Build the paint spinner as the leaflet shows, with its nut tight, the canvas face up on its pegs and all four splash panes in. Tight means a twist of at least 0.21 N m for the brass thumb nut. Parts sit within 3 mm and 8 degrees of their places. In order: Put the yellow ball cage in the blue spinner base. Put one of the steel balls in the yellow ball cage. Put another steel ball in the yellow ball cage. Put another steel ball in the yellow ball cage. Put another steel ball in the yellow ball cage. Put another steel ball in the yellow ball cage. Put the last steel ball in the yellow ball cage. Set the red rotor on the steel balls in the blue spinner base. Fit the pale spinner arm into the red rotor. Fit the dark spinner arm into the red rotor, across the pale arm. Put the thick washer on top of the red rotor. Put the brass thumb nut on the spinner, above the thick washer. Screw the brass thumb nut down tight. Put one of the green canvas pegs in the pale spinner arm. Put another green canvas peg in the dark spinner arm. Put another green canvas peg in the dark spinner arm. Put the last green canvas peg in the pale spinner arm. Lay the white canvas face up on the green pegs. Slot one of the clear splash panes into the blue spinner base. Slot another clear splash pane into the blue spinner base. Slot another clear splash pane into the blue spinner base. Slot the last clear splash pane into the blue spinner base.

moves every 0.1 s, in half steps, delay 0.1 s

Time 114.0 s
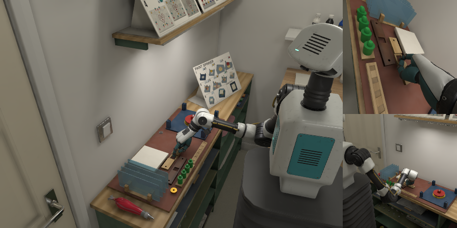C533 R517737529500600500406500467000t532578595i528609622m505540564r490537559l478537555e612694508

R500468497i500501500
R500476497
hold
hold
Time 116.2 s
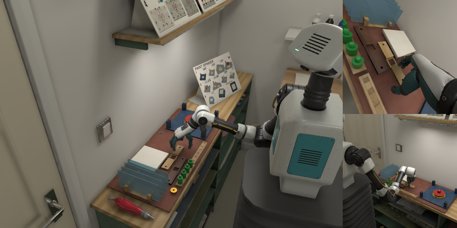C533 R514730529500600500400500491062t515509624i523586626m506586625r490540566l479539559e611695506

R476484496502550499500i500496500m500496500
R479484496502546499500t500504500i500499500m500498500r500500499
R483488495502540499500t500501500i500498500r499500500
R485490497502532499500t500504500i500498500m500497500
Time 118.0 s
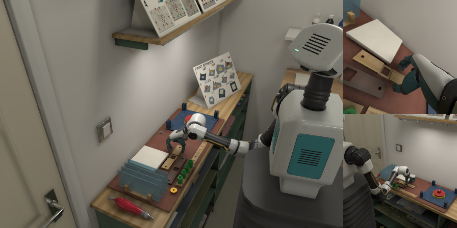C533 R507734528500600500410500543052t515513624i523580626m506580625r490540567l479539559e600702485

R500512497
hold
hold
hold
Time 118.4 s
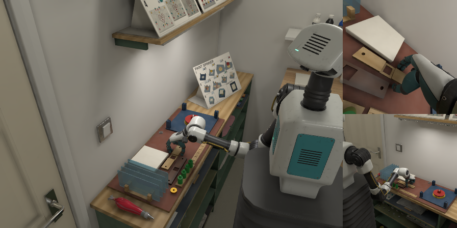C533 R507737528500600500410500543052t515513624i523580626m506580625r490540567l479539559e600702485

Rt500505500i500495500m500495500
hold
Rt500505500i500495500m500495500
Rt500504500i500494500m500495500
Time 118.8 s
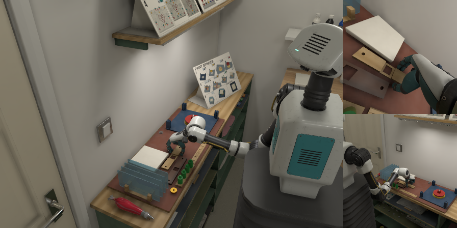C533 R507737528500600500410500543045t515517624i523577626m506576625r490540567l479539559e600702485

Rt500504500i500494500m500495500
Rt500504500i500494500m500495500
Rt500501500i500494500m500495500
Rt500505499i500496499m500498499r500500499
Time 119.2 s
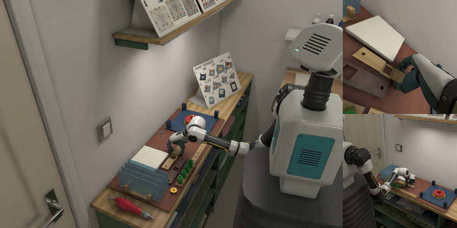C533 R507737528500600500410500543036t515520625i524571626m506571626r490540567l479539559e600702485

Rt501517496i499492497m500494497r500500497l500500498
Rt502528492i499488496m500490495l501500497
Rt503529491i498487496m500488495r500500497
Rt503529492i498485497m499487496r500500497l501501498
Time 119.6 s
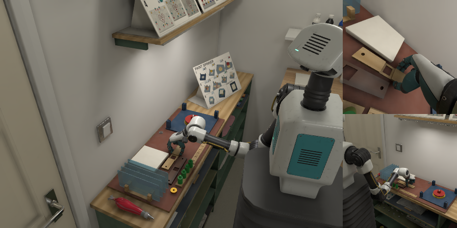C533 R507737528500600500410500543033t515522624i524569625m506569625r490540564l479539557e600702485

Ri498485496r500500497l501501498
Rr500500497l500500498
Rr500500497l500500498
R500492497
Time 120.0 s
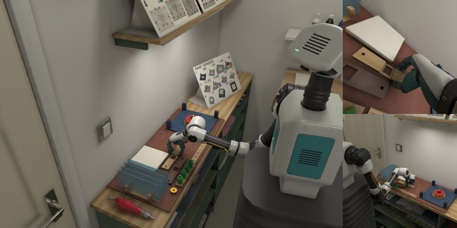C533 R507737528500600500410500543032t515522624i524569626m506569625r490540561l479540555e600702485

R500482497t503528491r500501497l500501498
R500468497
R500456500
R501444502r500501499l500501499
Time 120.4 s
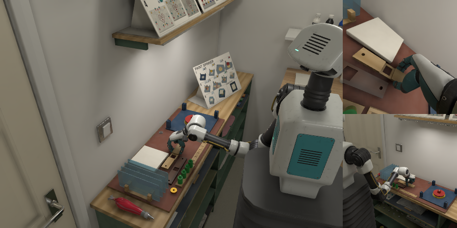C533 R507734527500600500410500543032t515522624i524569625m506569625r490540557l479541552e600702485

R502432506
R509432521
R519442546r499502499
R530458573
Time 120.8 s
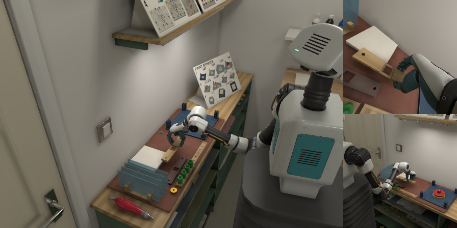C533 R508722530499600500410499543032t515522624i524569626m506569625r490541557l478542551e599700490

R538476593
R542492602
R542496605
R541496603
